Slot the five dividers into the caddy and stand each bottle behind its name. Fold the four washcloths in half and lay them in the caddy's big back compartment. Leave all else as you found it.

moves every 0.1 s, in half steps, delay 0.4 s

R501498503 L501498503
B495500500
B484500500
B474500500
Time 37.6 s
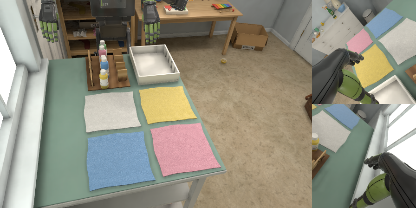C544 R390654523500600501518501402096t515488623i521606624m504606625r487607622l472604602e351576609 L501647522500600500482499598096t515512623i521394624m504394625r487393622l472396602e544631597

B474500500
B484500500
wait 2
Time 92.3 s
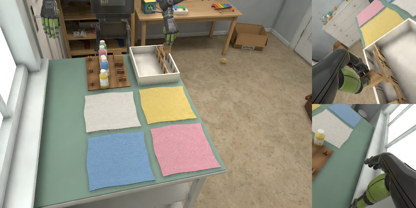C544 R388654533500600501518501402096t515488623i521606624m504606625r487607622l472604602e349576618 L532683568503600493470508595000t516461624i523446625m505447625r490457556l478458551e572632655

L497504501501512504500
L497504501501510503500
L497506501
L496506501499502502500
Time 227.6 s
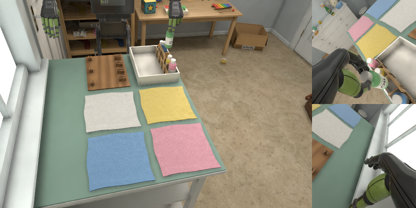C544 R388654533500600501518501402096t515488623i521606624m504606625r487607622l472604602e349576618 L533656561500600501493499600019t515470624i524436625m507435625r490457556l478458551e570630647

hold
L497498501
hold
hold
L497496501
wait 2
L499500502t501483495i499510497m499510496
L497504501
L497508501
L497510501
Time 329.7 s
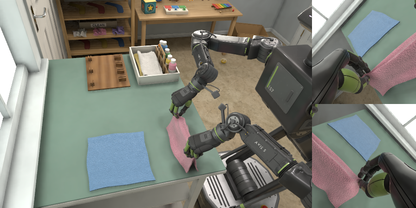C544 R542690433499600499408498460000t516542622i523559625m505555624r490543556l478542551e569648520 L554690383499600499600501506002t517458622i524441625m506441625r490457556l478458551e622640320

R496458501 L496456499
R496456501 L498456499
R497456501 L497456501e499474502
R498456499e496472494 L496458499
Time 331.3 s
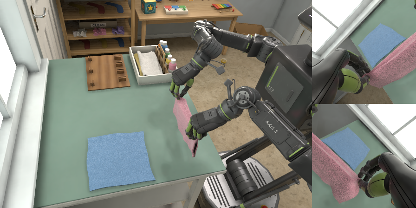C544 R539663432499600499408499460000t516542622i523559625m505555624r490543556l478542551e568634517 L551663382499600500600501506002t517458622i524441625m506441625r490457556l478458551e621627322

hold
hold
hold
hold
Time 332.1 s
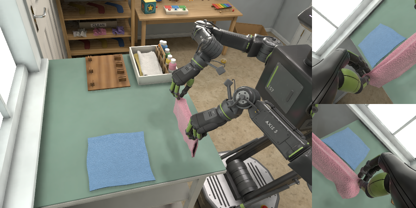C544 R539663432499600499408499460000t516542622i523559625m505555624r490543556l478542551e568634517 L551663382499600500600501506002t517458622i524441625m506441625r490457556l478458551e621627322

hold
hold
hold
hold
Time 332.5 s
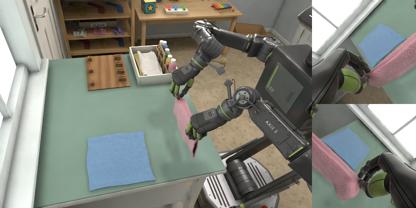C544 R539663432499600499408499460000t516542622i523559625m505555624r490543556l478542551e568634517 L551663382499600500600501506002t517458622i524441625m506441625r490457556l478458551e621627322

hold
hold
hold
hold
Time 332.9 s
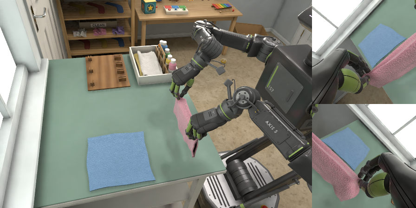C544 R539663432499600499408499460000t516542622i523559625m505555624r490543556l478542551e568634517 L551663382499600500600501506002t517458622i524441625m506441625r490457556l478458551e621627322

hold
hold
hold
hold
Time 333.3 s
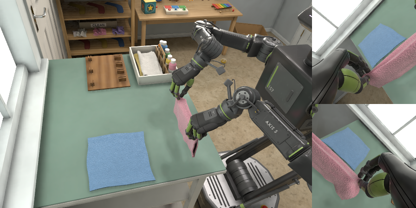C544 R539663432499600499408499460000t516542622i523559625m505555624r490543556l478542551e568634517 L551663382499600500600501506002t517458622i524441625m506441625r490457556l478458551e621627322

B500498500
B500493500
B500486500
B500479500
B500472500
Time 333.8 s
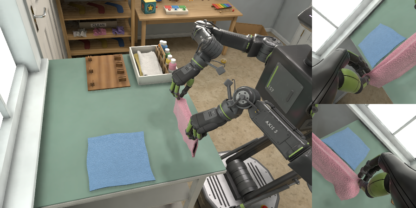C544 R539663432499600500408499460000t516542622i523559625m505555624r490543556l478542551e568634517 L551663382499600500600501506002t517458622i524441625m506441625r490457556l478458551e621627322

B500466500
B500460500
B501455500
B501449500
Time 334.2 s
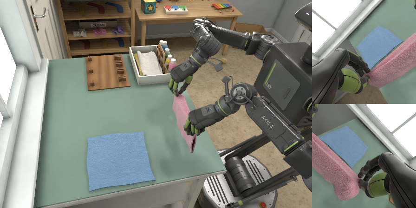C544 R538663439499600500408499460000t516542622i523559625m505555624r490543556l478542551e567634523 L549663389499600500600501506002t517458622i524441625m506441625r490457556l478458551e619627327

B500445500
B500441500
R502498505500500500500 B501438500
B501434500
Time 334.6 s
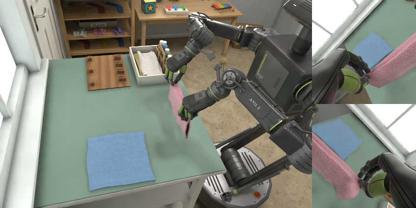C544 R534663456499600500408499460000t516542622i523559625m505555624r490543556l478542551e563635539 L545663406499600500600501506002t517458622i524441625m506441625r490457556l478458551e615627344

B500432500
R501498503 B500431501
B500431501
B501431500
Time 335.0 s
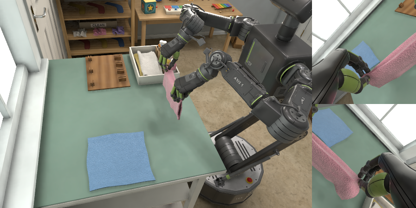C544 R528663482499600500408499460000t516542622i523559625m505555624r490543556l478542551e557634563 L539663432499600500600501506002t517458622i524441625m506441625r490457556l478458551e610627368

B501432500
B500434500
B500436500
B500439500
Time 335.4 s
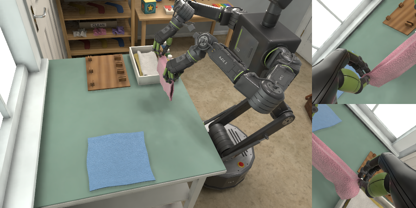C544 R521663511499600500408499460000t516542622i523559625m505555624r490543556l478542551e550634592 L532663461499600500600501506002t517458622i524441625m506441625r490457556l478458551e603627397

B501442500
B501446500
B500451500
B500457500
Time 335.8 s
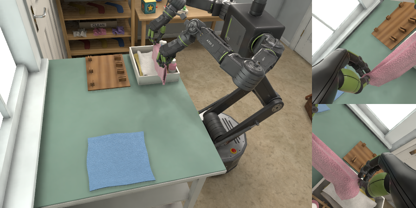C544 R513663542499600499408499460000t516542622i523559625m505555624r490543556l478542551e541634627 L525663492499600500600501506002t517458622i524441625m506441625r490457556l478458551e595627432

B500463500
B500469500
B500475500
B500482500
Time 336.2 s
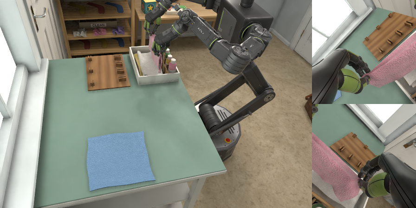C544 R508663563499600499408499460000t516542622i523559625m505555624r490543556l478542551e536634648 L520663513499600500600501506002t517458622i524441625m506441625r490457556l478458551e590627453

B500489500
hold
hold
hold
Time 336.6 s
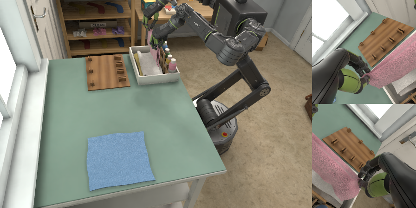C544 R506663574499600499408499460000t516542622i523559625m505555624r490543556l478542551e534634657 L517663523499600500600501506002t517458622i524441625m506441625r490457556l478458551e588627462

hold
hold
hold
hold
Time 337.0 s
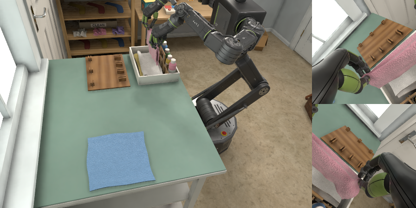C544 R505663575499600500408499460000t516542622i523559625m505555624r490543556l478542551e534634660 L517663525499600500600501506002t517458622i524441625m506441625r490457556l478458551e587627465

hold
hold
hold
hold
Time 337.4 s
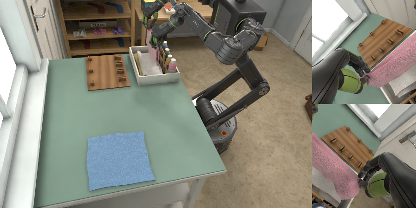C544 R505663575499600500408499460000t516542622i523559625m505555624r490543556l478542551e534634660 L517663525499600500600501506002t517458622i524441625m506441625r490457556l478458551e587627465

hold
hold
hold
hold
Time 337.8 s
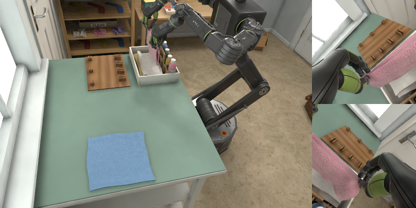C544 R505663575499600500408499460000t516542622i523559625m505555624r490543556l478542551e534634660 L517663525499600500600501506002t517458622i524441625m506441625r490457556l478458551e587627465

hold
hold
hold
hold
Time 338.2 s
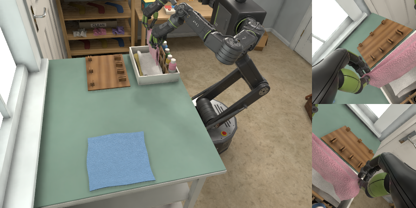C544 R505663575499600500408499460000t516542622i523559625m505555624r490543556l478542551e534634660 L517663525499600500600501506002t517458622i524441625m506441625r490457556l478458551e587627465

hold
hold
R502498501
hold
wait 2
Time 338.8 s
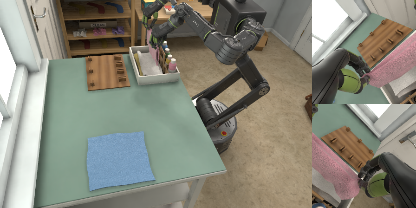C544 R505663575499600500408499460000t516542622i523559625m505555624r490543556l478542551e534634660 L517663525499600500600501506002t517458622i524441625m506441625r490457556l478458551e587627465

hold
hold
hold
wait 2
R502502505 L502502505
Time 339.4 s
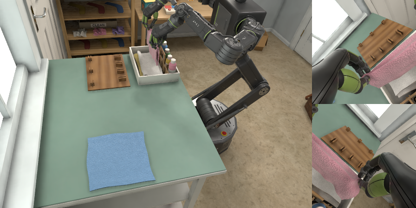C544 R505663575499600500408499460000t516542622i523559625m505555624r490543556l478542551e534634660 L517663525499600500600501506002t517458622i524441625m506441625r490457556l478458551e587627465

R503508510 L503508510
R505516515 L505516515
R506520519 L506520517501500498500
R505520521501500498500 L506520519
R505520521 L506520517
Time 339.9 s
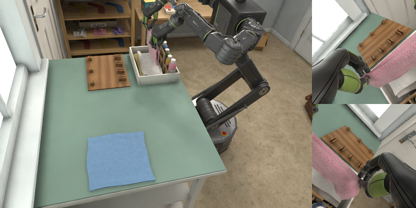C544 R506664575499600500408499460000t516542622i523559625m505555624r490543556l478542551e534635660 L517664526499600500600501506002t517458622i524441625m506441625r490457556l478458551e586628465

R509520516 L510520514
R512520513 L514520514498500499500
R518518509 L518518509
R521518508 L521518506
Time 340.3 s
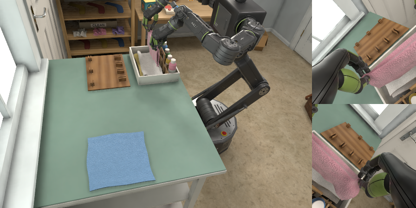C544 R506669579500600500408500460000t516542622i523559625m505555624r490543556l478542551e535638665 L518669529500600500600500506002t517458622i524441625m506441625r490457556l478458551e584629466

R521518506 L522518504
R521518506 L521518506
R519518505 L518518504
R516516504 L516516504
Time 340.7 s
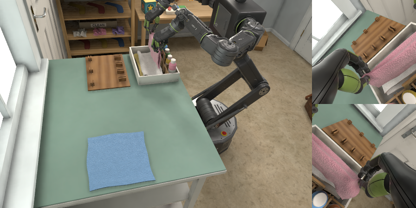C544 R509673581500600500408500460000t516542622i523559625m505555624r490543556l478542551e536640667 L521673531500600500600500506002t517458622i524441625m506441625r490457556l478458551e584631467

R512514502 L512514502
R508512503 L508512501
R502512501 L503512499
R498512499 L499512497
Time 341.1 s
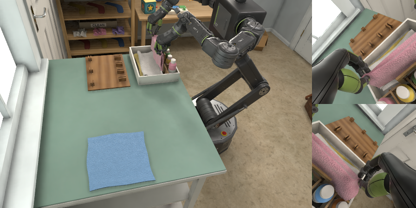C544 R513677582500600500408500460000t516542622i523559625m505555624r490543556l478542551e537642668 L525677532500600500600500506002t517458622i524441625m506441625r490457556l478458551e585633466

R492510499 L492510497
R486508497 L486508497
R484508496 L484508496i497513495
R484510496 L485510494e497500503
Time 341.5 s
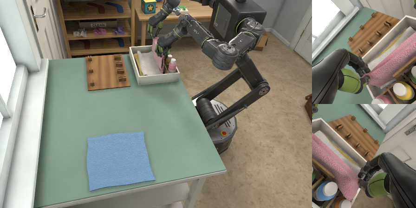C544 R514680582500600500408500460000t516542622i523559625m505555624r490543556l478542551e537644669 L526680532500600500600500506002t517458622i524441625m506441625r490457556l478458551e585635465

R486510497 L485510494
R486508497 L486508497
R486508497 L486508497
R486508497e499500497 L489508496
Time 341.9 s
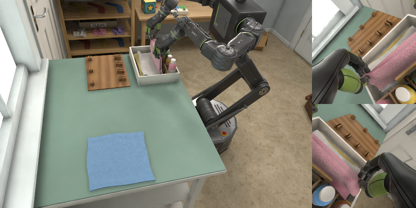C544 R510683582500600500408500460000t516542622i523559625m505555624r490543556l478542551e537646668 L522683532500600500600500506002t517458622i524441625m506441625r490457556l478458551e584636466

R488508498e499498497 L489508496
R490508498 L489508496
R490510498500500500500 L491510497
R490508498 L491508497
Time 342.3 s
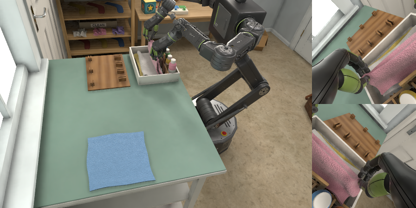C544 R507685581500600500408500460000t516542622i523559625m505555624r490543556l478542551e537647667 L519685531500600500600500506002t517458622i524441625m506441625r490457556l478458551e583637466

R490508498 L491508497
R490508498 L491508497
R492508499 L492508497
R494504500 L494504498
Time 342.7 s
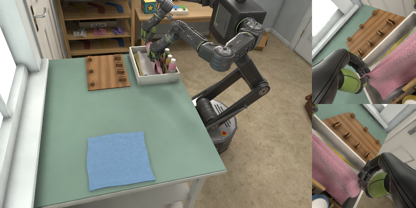C544 R504688580500600500408500460000t516542622i523559625m505555624r490543556l478542551e537647667 L516688530500600500600500506002t517458622i524441625m506441625r490457556l478458551e583638467

Ri498486495 L498500499
R502498501
hold
Rt502522490
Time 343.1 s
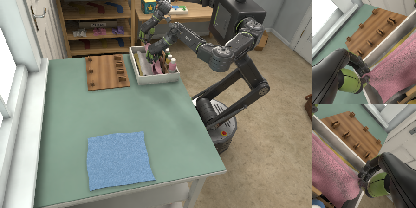C544 R502690580500600500409500460000t516542622i523559625m505555624r490543556l478542551e536648666 L514690530500600500600500506002t517458622i524441625m506441625r490457556l478458551e582639467

hold
R498498499m501489495 L498498499
R494498500i497485495 L496498499
R490498498501500498500m500489494 L492498497501500498500
R488498498t502523490m498488494 L491498497
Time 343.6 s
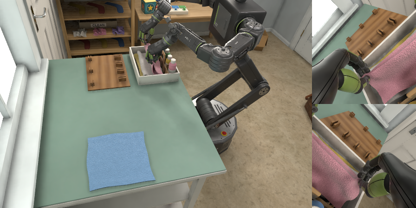C544 R502690580500600500408500460000t516542622i524558625m505555624r490543556l478542551e536648666 L514690530500600500600500506002t517458622i524441625m506441625r490457556l478458551e582639467

R486498497501500498500t502523489i496485494 L489498496501500498500
R484498496501500498500 L489500496
R484498496501500498500t502524489 L489500496501500498500
R486500497501500498500 L489498496501500498500
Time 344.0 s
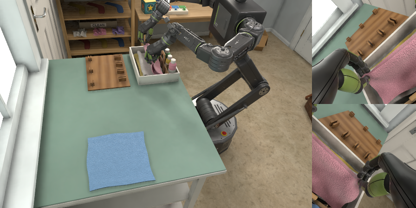C544 R500690579501600500408501460000t516542623i525558626m506555625r490543556l478542551e536648665 L512690529501600500600499506002t517458622i524441625m506441625r490457556l478458551e581639468

R490500498 L491498497501500498500
R494498500 L496498499
R498498499500500500500m500488494 L500498500
Ri497484494
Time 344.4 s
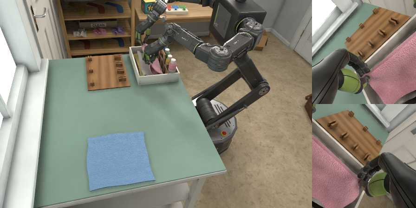C544 R496690578503600501409503460000t516542623i524558626m505554625r490543556l478542551e535648663 L509690528503600501600497506002t517458622i524441625m506442625r490457556l478458551e580640469

hold
R501498503
hold
R500494500 L500494500
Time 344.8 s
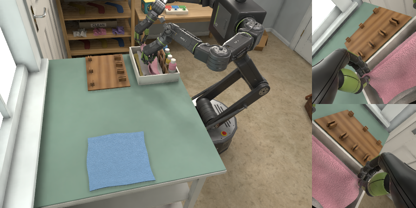C544 R495690578503600501409503460000t516542623i524558626m504553625r490543556l478542551e535648662 L508690528503600501600497506002t517458622i524441625m506442625r490457556l478458551e580640469

R498490499 L498490499
R496484499 L496484501
R496480499 L494480500
R496478499499500502500 L492478499499500502500
R497478497 L492478499
R497478497 L494478500
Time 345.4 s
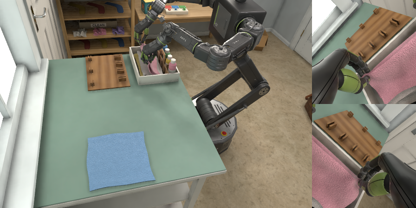C544 R494689578503600501409503460000t516542623i524558626m504553625r490543556l478542551e535648662 L507689528503600501600497506002t517458622i524441625m506442625r490457556l478458551e580639469

R494480498 L494480500499498502500
R494480498499500502500 L492480499
R492480497 L492480499
R491480497 L492478499
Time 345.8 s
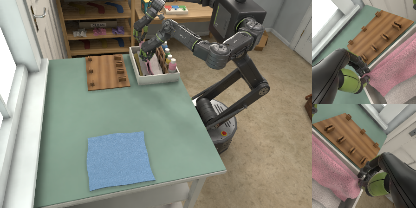C544 R493685577502600500408502460000t516542623i524558626m504553625r490543556l478542551e534646661 L505685528503600501600497506002t517458622i524441625m506442625r490457556l478458551e579638470

R491480497 L490480498e496486505
R490480498i497484493e496484492 L489480496
R490480498 L491480497
R491478497 L491480497
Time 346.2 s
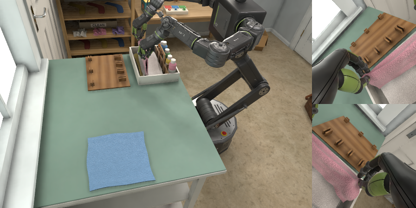C544 R491681576502600500408502460000t516542623i524558626m504553625r490543556l478542551e534645660 L503681528502600500600498507002t517458622i524441625m506442625r490457556l478458551e578636471

R491482497 L490482498
R490484498 L492484499
R494488500 L494488498
Ri496485494 L498492499
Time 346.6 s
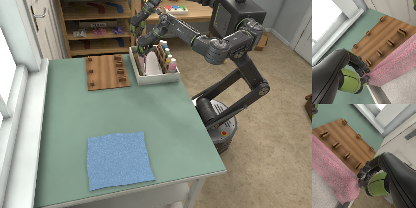C544 R488677576502600500408502460000t515542623i525557626m504553625r490543556l478542551e533642659 L500678527502600500600498507002t517458622i524441625m506442625r490457556l478458551e577633472

R502496501
hold
hold
hold
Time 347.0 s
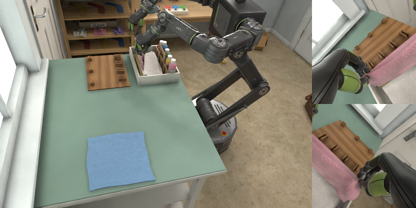C544 R486675575502600500409502460000t515542623i525557626m504553625r490543556l478542551e533640657 L498675526502600500600498507002t517458622i524441625m506442625r490457556l478458551e576632473

hold
hold
hold
hold
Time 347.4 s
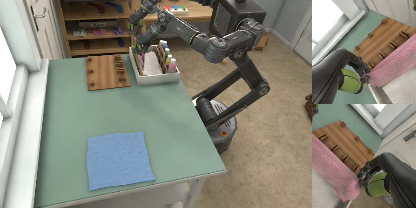C544 R486675575502600500408502460000t515542623i525557626m504553625r490543556l478542551e533640657 L498675526502600500600498507002t517458622i524441625m506442625r490457556l478458551e576632473

hold
hold
hold
hold
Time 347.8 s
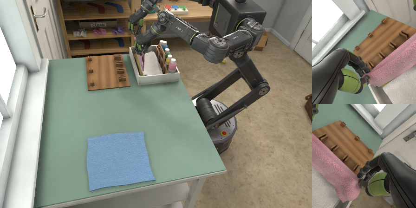C544 R486675575502600500408502460000t515542623i525557626m504553625r490543556l478542551e533640657 L498675526502600500600498507002t517458622i524441625m506442625r490457556l478458551e576632473

hold
hold
hold
hold
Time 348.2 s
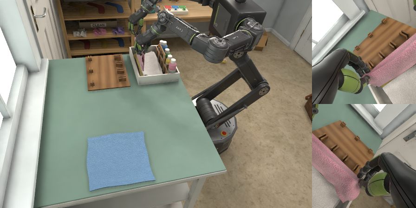C544 R486675575502600500408502460000t515542623i525557626m504553625r490543556l478542551e533640657 L498675526502600500600498507002t517458622i524441625m506442625r490457556l478458551e576632473

R496498499 L498496499
R492498499 L492496497
R486498497 L484498496
R481496495 L481498495
R479496494 L479496494
R479496494 L479496494
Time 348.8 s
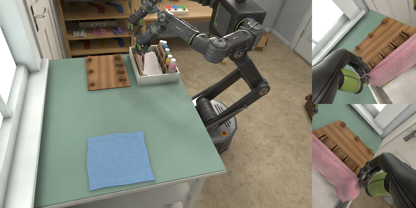C544 R486675575502600500408502460000t515542623i525557626m504553625r490543556l478542551e533640657 L498675526502600500600498507002t517458622i524441625m506442625r490457556l478458551e576632473

R479496494 L481498495
R481496495 L481498495
R481500495 L481498495
R482502498 L482500496
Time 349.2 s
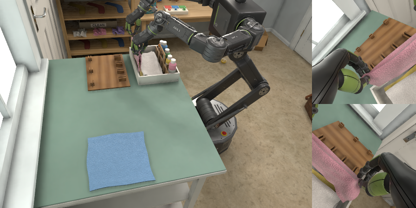C544 R481675574502600500409502460000t515542623i525557626m504553625r490543556l478542551e532640654 L493675525502600500600498507002t517458622i524441625m506442625r490457556l478458551e574632476

R484504496 L482504496
R484506496 L484506496
R484508496 L486506497
R486506497 L487506495
